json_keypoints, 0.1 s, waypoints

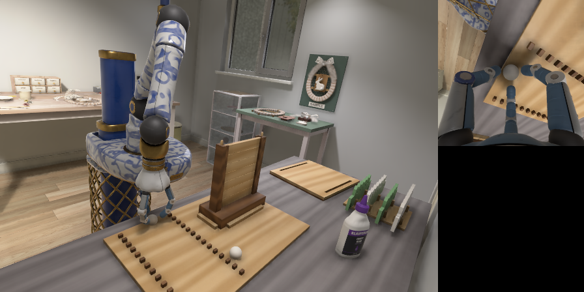R 366 -153 844, 0 0 -100, 100 0 0, 42, tips 0 -28 146, 25 14 146, -25 15 146. Base. Camera 908 -501 1277, -64 71 -31, 71 69 11
{"arm": {"points": [366.6, -153.3, 963.7, 335.5, -153.3, 843.8, 397.1, -153.6, 843.6], "thumb": [0.0, -28.4, 146.2], "index": [25.2, 14.1, 146.1], "middle": [-25.2, 14.6, 146.4]}, "base": [0.0, 0.0, 0.000]}

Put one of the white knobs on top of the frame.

{"arm": {"points": [366.0, -153.2, 947.9, 346.5, -153.2, 828.0, 385.1, -153.3, 827.9], "thumb": [0.0, -16.4, 146.2], "index": [15.0, 8.3, 146.1], "middle": [-14.0, 7.9, 146.4]}, "base": [-0.1, -0.2, 0.000]}
